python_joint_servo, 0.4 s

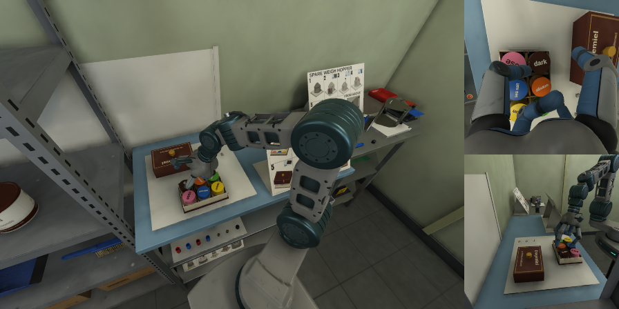R joints 67 -91 0 124 -7 33 80, 480 40 98, 30 25 -92, 63 -78 -1, 60, tips 0 -39 158, 83 0 158, 0 40 158, 24 0 98. Torso joints 576. Base. Camera 27 126 672, 62 -33 -71, -47 -88 1
arm.servo_j([1.164, -1.581, -0.006, 2.167, -0.122, 0.581, 1.398])
arm.gripper.move(0.060)
arm.move_thumb(0.000, -0.039, 0.158)
arm.move_index(0.083, 0.000, 0.158)
arm.move_middle(0.000, 0.040, 0.158)
arm.move_ring(0.024, 0.000, 0.098)
torso.move(0.576)
base.move(0.000, 0.000, 0.000)

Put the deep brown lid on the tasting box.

arm.servo_j([1.090, -1.395, 0.151, 1.974, -0.224, 0.474, 1.354])
arm.gripper.move(0.059)
arm.move_index(0.082, 0.000, 0.157)
arm.move_middle(0.000, 0.039, 0.157)
arm.move_ring(0.024, 0.000, 0.099)
